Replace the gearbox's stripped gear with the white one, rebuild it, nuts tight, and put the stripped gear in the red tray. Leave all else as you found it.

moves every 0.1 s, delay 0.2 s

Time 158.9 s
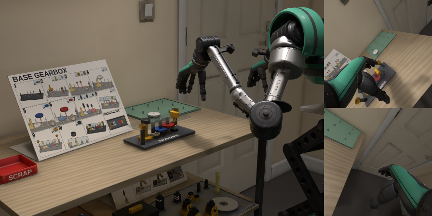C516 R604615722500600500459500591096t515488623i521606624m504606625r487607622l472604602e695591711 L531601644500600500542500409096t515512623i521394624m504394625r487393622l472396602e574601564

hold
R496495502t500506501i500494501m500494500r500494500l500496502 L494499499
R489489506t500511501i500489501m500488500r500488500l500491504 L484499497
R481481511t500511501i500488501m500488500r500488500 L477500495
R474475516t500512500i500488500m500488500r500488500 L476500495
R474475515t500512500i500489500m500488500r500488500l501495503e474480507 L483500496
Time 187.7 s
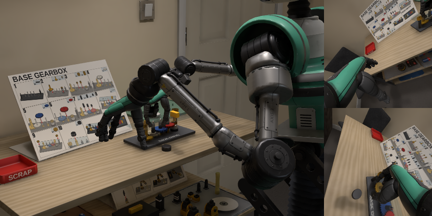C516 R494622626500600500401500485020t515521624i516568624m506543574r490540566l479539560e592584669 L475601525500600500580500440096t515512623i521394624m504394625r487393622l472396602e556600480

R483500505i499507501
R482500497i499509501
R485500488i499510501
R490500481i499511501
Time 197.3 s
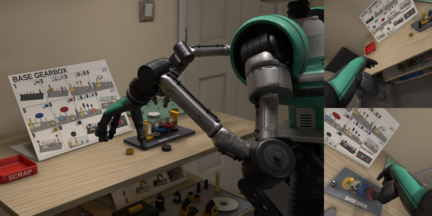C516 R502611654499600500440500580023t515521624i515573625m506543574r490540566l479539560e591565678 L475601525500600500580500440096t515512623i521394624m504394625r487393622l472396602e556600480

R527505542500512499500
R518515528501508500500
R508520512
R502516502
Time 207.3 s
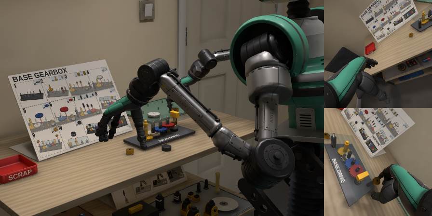C516 R516622668500600500404500528027t515520625i514580626m506544574r490540566l479539559e620564690 L475601525501600500580500440096t515512623i521394624m504394625r487393622l472396602e556600480

R516500494i501494499
R517500502i501491499
R515500509i500491499
R511500516i499493499
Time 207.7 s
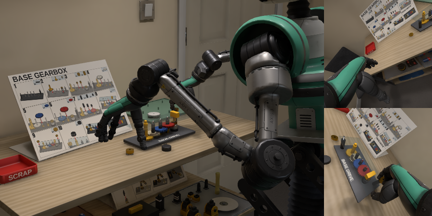C516 R521622665499600500404500527026t515520625i516577626m506544574r490540566l479539559e624564690 L475601525500600500580500440096t515512623i521394624m504394625r487393622l472396602e556600480

R504500519
R495500519i498500500
R488499513i499502500
R483499507i498505501
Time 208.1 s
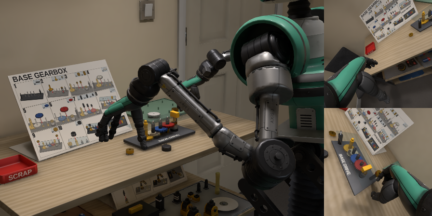C516 R524622671500600500404500528021t515520625i516567624m506544574r490540566l479539559e628563691 L475601525500600500580500440096t515512623i521394624m504394625r487393622l472396602e556600480

R482500499i499508501
R483500490i499509502
R488499483i499509501e485500498
R495499478i500504500
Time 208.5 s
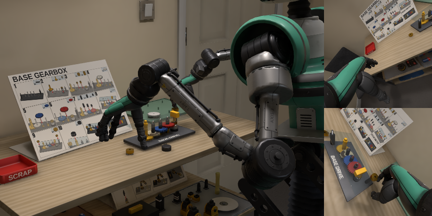C516 R518622674500600500404500529024t515520625i514573625m506544574r490540566l479539559e623564690 L475601526500600500580500440096t515512623i521394624m504394625r487393622l472396602e556600480

R504499480i501499500
R512500485i502495500
R516500494i501494500
R518500502i501492499
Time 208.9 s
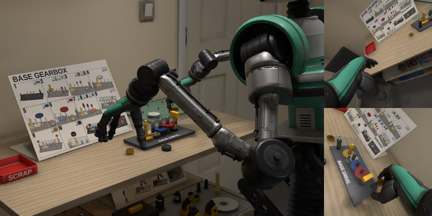C516 R519622665500600500404500528027t515520625i515579626m506544574r490540566l479539559e621564690 L475601525501600500580500440096t515512623i521394624m504394625r487393622l472396602e556599480

R515500509i500492499
R511499516i499493499
R504500519
R495500519
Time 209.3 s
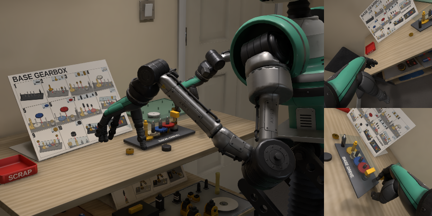C516 R524622667499600500404499527022t515520625i516570625m506544574r490540566l479539559e627563690 L475601525500600500580500440096t515512623i521394624m504394625r487393622l472396602e556599480

R488500513i499502500
R483499507i499506501
R483499499i499509501
R485500490i499510502
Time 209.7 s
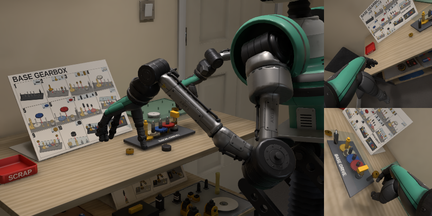C516 R521622674500600500404500528020t515520625i515566624m506544574r490540566l479539559e626563690 L475601525500600500580500440096t515512623i521394624m504394625r487393622l472396602e556599480

R490500486i500509501e488499499
hold
hold
R500499497i501496500
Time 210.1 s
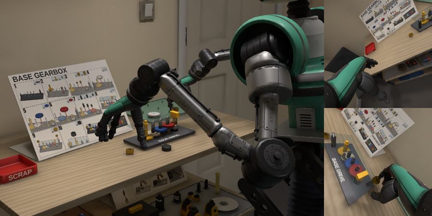C516 R517622671500600500404500528027t515520625i514580626m506544574r490540566l479539559e621563690 L475601525501600500580500440096t515512623i521394624m504394625r487393622l472396602e556600480

Ri501494500
Ri502493500
R500499494i502491500
R500499487i502490499
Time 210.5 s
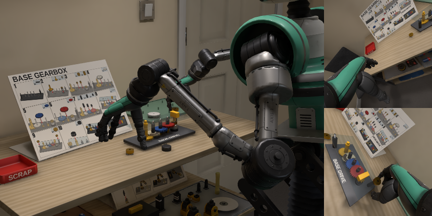C516 R517622671500600500404500528027t515520625i514580626m506544574r490540566l479539559e621563690 L475601525500600500580500440096t515512623i521394624m504394625r487393622l472396602e556600480

R504499483i502489499
R511500486i502488499
R517500493i501488499
R519500501i500490498
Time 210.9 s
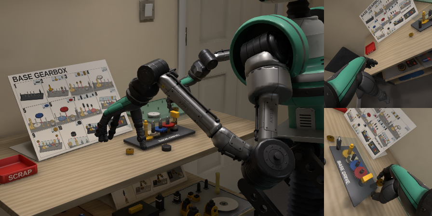C516 R518622666500600500404499528025t515520625i516576626m506544574r490540566l479539559e621564690 L475601525501600500580500440096t515512623i521394624m504394625r487393622l472396602e556600480

R516500509
R510500514i499504500
R502500515i499507501
R495499515
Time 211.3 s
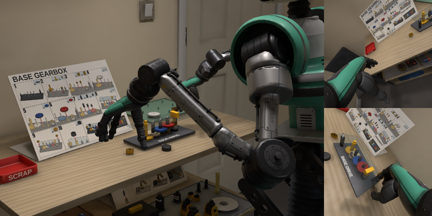C516 R524622669500600500404500528021t515520625i516568624m506544574r490540566l479539559e628563691 L475601525500600500580500440096t515512623i521394624m504394625r487393622l472396602e556600480

R488499513i499506501
R483500508i498508502
R482500499i498509502
R484500490i499506501
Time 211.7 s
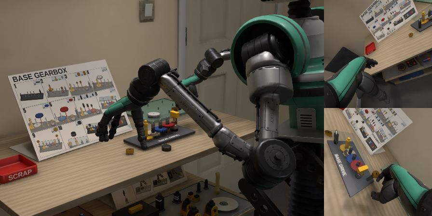C516 R521622674500600500404500528022t515520625i515571625m506544574r490540566l479539559e626563690 L476601525500600500580500440096t515512623i521394624m504394625r487393622l472396602e556600480

R489499483
R497499481i501499499
R505499483i501497499e499498500
R512500488i501495499
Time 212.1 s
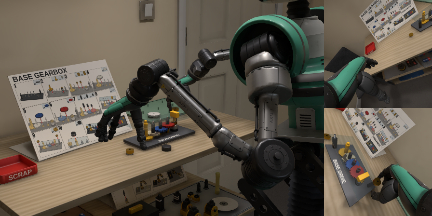C516 R516622668500600500404500528027t515520625i514579626m506544574r490540566l479539559e620564690 L475601525500600500580500440096t515512623i521394624m504394625r487393622l472396602e556600480

R516499494i501494499
R518501502i500493499
R515500509
R510500515i499498500
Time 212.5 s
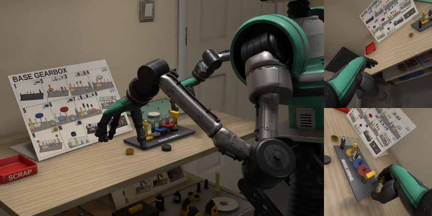C516 R522622665500600500404500527024t515520625i516573625m506544574r490540566l479539559e624563690 L475601525500600500580500440096t515512623i521394624m504394625r487393622l472396602e556599480

R502500517
R495500517i499501501
R488499513i499503501
R484499506i499505501
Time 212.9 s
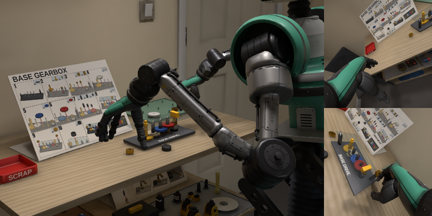C516 R524622672500600500404500528021t515520625i515568624m506544574r490540566l479539559e628562691 L475601525500600500580500440096t515512623i521394624m504394625r487393622l472396602e556599480

R483500498i500505501
R486500490
R488500488i501502500
R486500494i501498500
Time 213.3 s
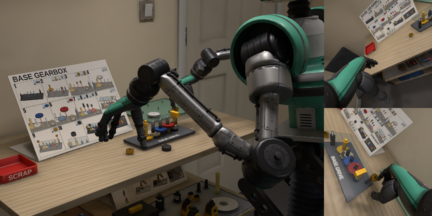C516 R518622673500600500404500528026t515520625i514577626m506544574r490540566l479539559e622563690 L475601525500600500580500440096t515512623i521394624m504394625r487393622l472396602e556599480

R487500499i501496499
hold
hold
hold
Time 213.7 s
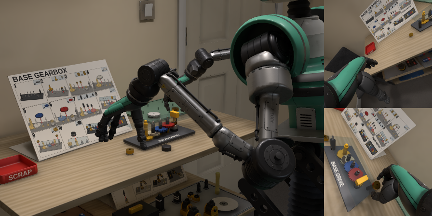C516 R513622671500600500404500528024t515520625i515574625m506544574r490540566l479539559e618564689 L475601525500600500580500440096t515512623i521394624m504394625r487393622l472396602e556599480

Rt501505500i500496500
R500500500
Rt500505500
Rt500505500i500496500
Rt500505500
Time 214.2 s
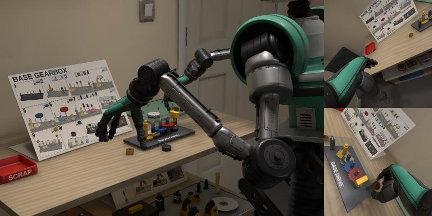C516 R513622671500600500404500528018t515524625i516570625m506544574r490540566l479539559e618564689 L475601525500600500580500440096t515512623i521394624m504394625r487393622l472396602e556599480

Rt500505500i499496500
Rt500502500i500496500
Rt500500499i500496500
Rt500503499i500499500
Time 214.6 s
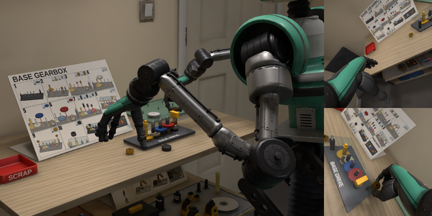C516 R513622671500600500404500528013t515528625i515567625m506544574r490540566l479539559e618564689 L475601525500600500580500440096t515512623i521394624m504394625r487393622l472396602e556599480

Rt501511497i501492498m500500499r500500499l500500499
Rt502518495i502486495m500500497r500500497l500500497
Rt502522493i503481493
R500498500m500500497r500500497
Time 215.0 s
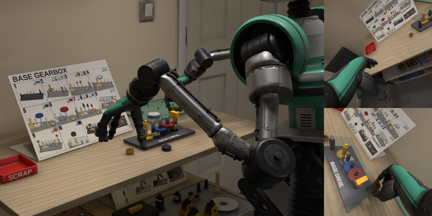C516 R513622671500600500404500528011t515529624i515566625m506544574r490540565l479539559e618564689 L475601525500600500580500440096t515512623i521394624m504394625r487393622l472396602e556599480

R500494500m500500497r500500497l501501498
R500493500i502482494m500500497l501501498
Rm500500497r500500497l501501498
Rm500500497r500500497l500500498
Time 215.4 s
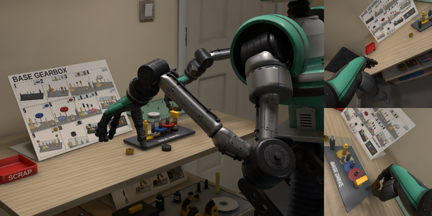C516 R513620671500600500404500528010t515530624i516565625m506544569r490540561l479540555e618564689 L475601525500600500580500440096t515512623i521394624m504394625r487393622l472396602e556599480

hold
Rm500500497r500501497l500500498
R501495501e500494502
R503487503500501500500m500500497l500501498
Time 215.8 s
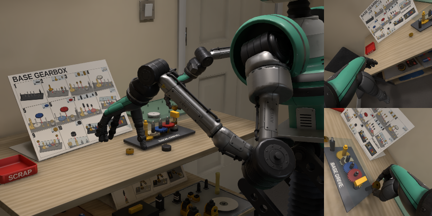C516 R513620671500600500404500528010t515530624i515565625m506544566r490540558l479540553e618563689 L475601525500600500580500440096t515512623i521394624m504394625r487393622l472396602e556599480

R508484508500506500500
R516489515500512500500m500501498r499501499
R521500520500514500500
R519509518500513499500
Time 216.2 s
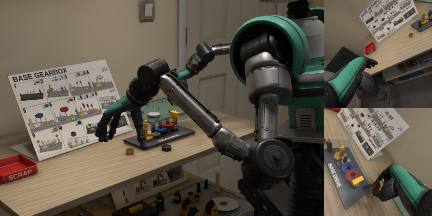C516 R516615675500600500407500536010t515530624i515565625m506544563r490541557l478541551e621561691 L475601525500600500580500440096t515512623i521394624m504394625r487393622l472396602e556600480

R513518512500509499500r500502499l500501500
R507527506
R503532503
R501534500
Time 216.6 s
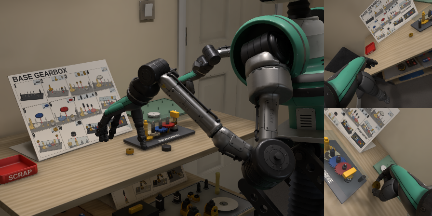C516 R523624680500600500412500548010t515530624i515565625m506545563r490543556l478542551e626563691 L475601525500600500580500440096t515512623i521394624m504394625r487393622l472396602e556600480

R500532500e496509497
R500528500
R500518500
R500509499
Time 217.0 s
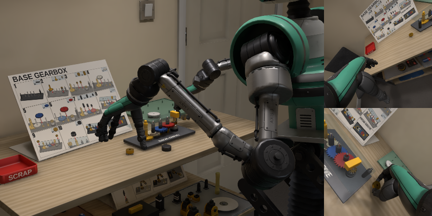C516 R523635681500600500412500547010t515530624i515565625m506545563r490543556l478542551e625567689 L475601525500600500580500440096t515512623i521394624m504394625r487393622l472396602e556599480

hold
hold
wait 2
R501505499
R501510499500501501500t501515496i502486496
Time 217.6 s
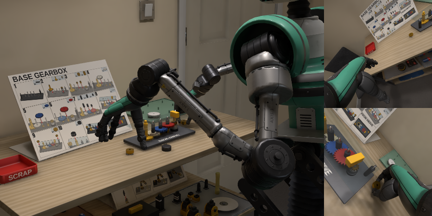C516 R523638680500600500412500547010t515530624i515565625m506545563r490543556l478542551e624568689 L475601525500600500580500440096t515512623i521394624m504394625r487393622l472396602e556599480

R501509499t501505499i501495499
Rt500499500i500501500
Rt500499500i500501500
Rt500498500i500502500
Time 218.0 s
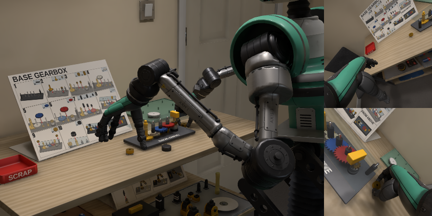C516 R523641680499600500412499548012t515529624i515566625m506545563r490543556l478542551e624570689 L475601525500600500580500440096t515512623i521394624m504394625r487393622l472396602e556599480

Rt500498500i500502500
Rt500493500i500506500m500499502r500499501l500499501
Rm500499505r500499502l500500503
Rm500499506r500498506l500499504
Rm500500506r500499504l501498506
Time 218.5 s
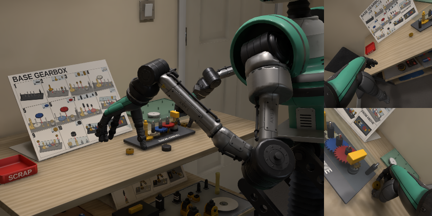C516 R523641680500600500412499548021t515523624i515572625m506544565r490542557l478541552e624570689 L475601525500600500580500440096t515512623i521394624m504394625r487393622l472396602e556599480

R500499500m500500506r500499507
R500493500m500500505r500499505l501499502
R500488500r500499504l500500502
R500490500
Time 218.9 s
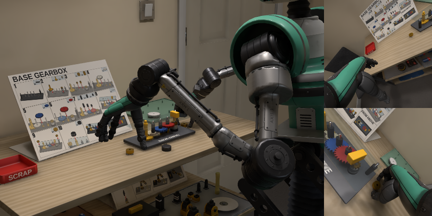C516 R523640680500600500412500548023t515521624i515573625m506544572r490541564l478540558e625569689 L475601525500600500580500440096t515512623i521394624m504394625r487393622l472396602e556600480

Rm500500501r500500501
R500499500
Rl501499501
hold
Rt500496501i500505502m500500505r500500501
Rt500486502i501514502m499505523r500498512l501499504
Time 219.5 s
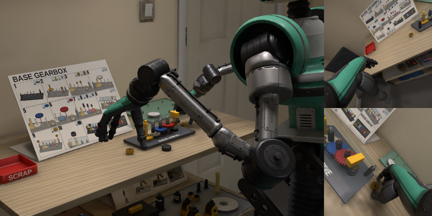C516 R523637680500600500412500548023t515521624i515573625m506544574r490540566l479539560e625568689 L475601525500600500580500440096t515512623i521394624m504394625r487393622l472396602e556599480

Rt500476500i502524500m497528544r498508537l501500525
Rt500473498i505526498m496551544r496541554l497524546
Rt500480497i505519497m498551527r496564542l492558540
Ri504509498m501538508r499558518l492560519
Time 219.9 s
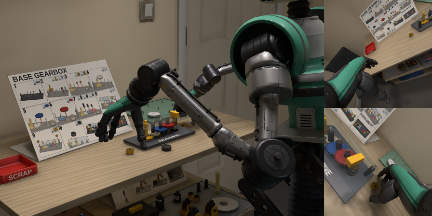C516 R523637680500600500412500548068t515499625i517597626m503567617r488547604l480539586e625568689 L475601525500600500580500440096t515512623i521394624m504394625r487393622l472396602e556599480

Rm501519501r502531501l495541498
Rm501509500r501512498l499517493
Rl500508496
R500497500
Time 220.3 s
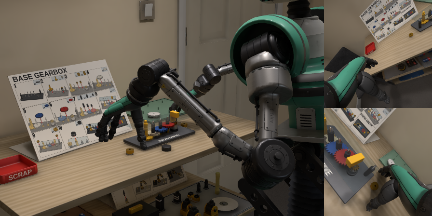C516 R523637680500600500412499548096t515488623i521606624m504606626r488605622l471601604e625568689 L475601525500600500580500440096t515512623i521394624m504394625r487393622l472396602e556599480

R500486500
R500473501
R500459500
R500451499t500506501i500493501m500497500r500497500l501498501e502480505
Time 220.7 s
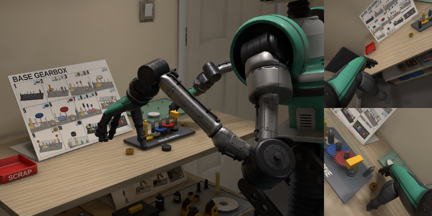C516 R523630680499600500412499548096t515488623i521606624m504606626r487607622l471604602e626567690 L475601525500600500580500440096t515512623i521394624m504394625r487393622l472396602e556600480

R497452493499502500500t500512501i500488501m500492500r500492500l501494503e498481504
R495460487497505501500t500515501i500485501m500488500r500488500l501492504e493487502
R494474483495510503500t500513500i500488500m500489500r500488500
R494485483494514505500t500512500i500488500m500488500r500488500l500495503
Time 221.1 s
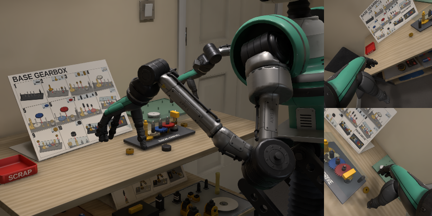C516 R522613677498600499414499551082t515499624i521594625m504599626r487599622l472599605e625560691 L475601525500600500580500440096t515512623i521394624m504394625r487393622l472396602e556599480

R493493481494516506500t500512500i500489500m500488500r500488500l500494503
R492496479493517506500t500507500i500495500m500488500r500488500l500492503
R491499476493517506500t500502500i500499500m500498500r500495500l500488502
R491500476493517506500t500506500i500497500m500501500r500495500l500490501
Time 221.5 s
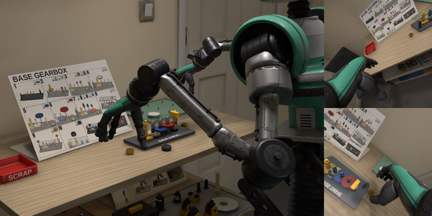C516 R518609669489599491427498569054t515513624i521581625m504584626r487584622l472591608e621562690 L475601525500600500580500440096t515512623i521394624m504394625r487393622l472396602e556600480

R492501477494516506500t500501500i500498500m500497500r500498500l500499500
R494505481494514505500t500503500i500498500m500497500l500499499e484508494
R496514487496509503500t501510498i500494499m500493499e490507496
R498520494t500499500i500499500m500497500
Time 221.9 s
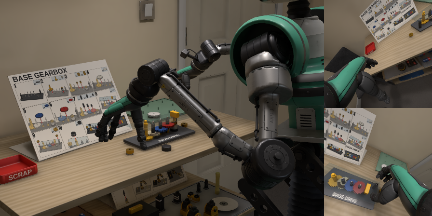C516 R514611659477596485446500584049t515516624i521579625m504581626r487580622l473583609e614566688 L475601525500600500580500440096t515512623i521394624m504394625r487393622l472396602e556600480

R500516497i500501500l500499500
R500506500
hold
hold
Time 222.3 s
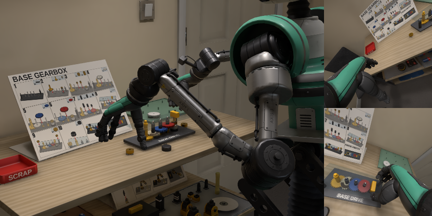C516 R514616658477596485447500585048t515516624i521578625m504579626r487580622l473581609e612568687 L475601525500600500580500440096t515512623i521394624m504394625r487393622l472396602e556600480

R500506500
R500513501
R500516500
R500514500
R500508500
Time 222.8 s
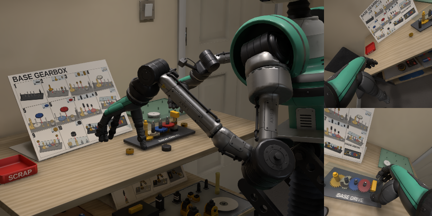C516 R514619659477596485447500585049t515515624i521579625m504579626r487580622l473581609e613570687 L475601525500600500580500440096t515512623i521394624m504394625r487393622l472396602e556600480

R500503500
hold
Rt500503500i500497500m500497500r500497500l500497500
Rt500505500i500495500m500495500r500495500l500495500
Rm500495500r500495500l500495500
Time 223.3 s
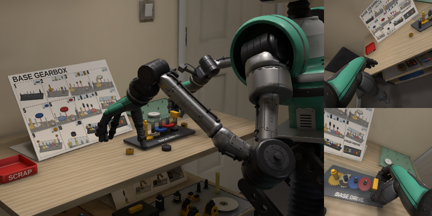C516 R514622659477596485447500585049t515515624i521579625m504578626r487579622l473581609e613571686 L475601525500600500580500440096t515512623i521394624m504394625r487393622l472396602e556600480

Rt500501500i500499500m500499500r500496500l500496500
Rt500505500i500498500m500498500r500497500
Rt501510498i500495499m500497499
Rt501516497i500491499m500495499r500499500
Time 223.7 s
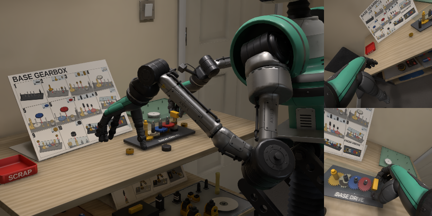C516 R514622659477596485447500585040t515519624i521575625m504574626r487574622l473575609e613571686 L475601525500600500580500440096t515512623i521394624m504394625r487393622l472396602e556600480

Rt500498500i500499500m500499500
Ri500501501m500498501r500497500l500497500
Rt500496501i500501500m500496501r500495500l500495500
Rm500495500r500495500l500495500
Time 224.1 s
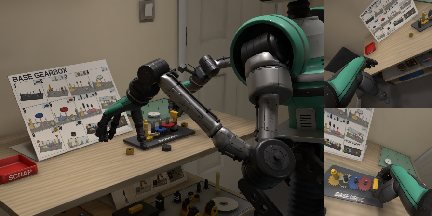C516 R514622658477596485447500585033t515524624i521573625m504571625r487573622l473575609e613571686 L475601525500600500580500440096t515512623i521394624m504394625r487393622l472396602e556600480

Rm500494499r500495500l500495500
Rm500494500r500495500l500495500
Rm500495500r500495500l500495500
Rm500495500r500495500l500495500
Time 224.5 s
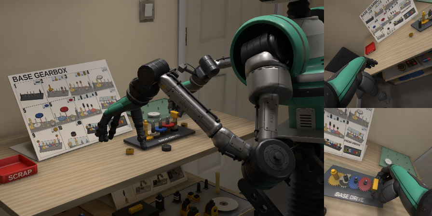C516 R514622658477596485447500585033t515522625i521574625m504564625r487566622l472568609e613571686 L475601525500600500580500440096t515512623i521394624m504394625r487393622l472396602e556600480

Rm500494500r500495500l500495500
Rm500495500r500495500l500495500
Rm500495500r500495500l500495500
Rm500494500r500495500l500495500
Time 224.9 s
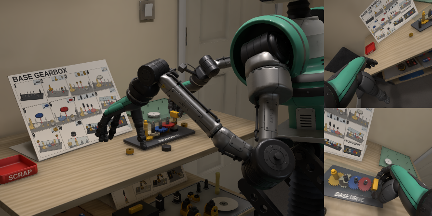C516 R514622659477596485447500585029t515522625i521574625m504557626r487560622l472561609e613571686 L475601525500600500580500440096t515512623i521394624m504394625r487393622l472396602e556600480

Rm500495500r500495500l500495500
Rt500508499i500497500m500499499r500502500l500503500
Rt501515497i500493499m500499498r500503500l501503500
Rt501520495i500490498m500497497
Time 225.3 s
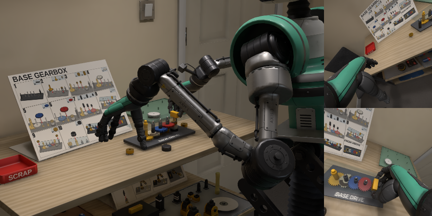C516 R514622659477596485447500585025t515523624i521574625m504552625r487555622l472557609e613571686 L475601525500600500580500440096t515512623i521394624m504394625r487393622l472396602e556600480

Rt501513497m500498499
Rt501513497i499490498m500498500r500499500
R501498500499500502500i499489498l500499500
R501497500498500504500t501513497i499488498m500498500r500498500
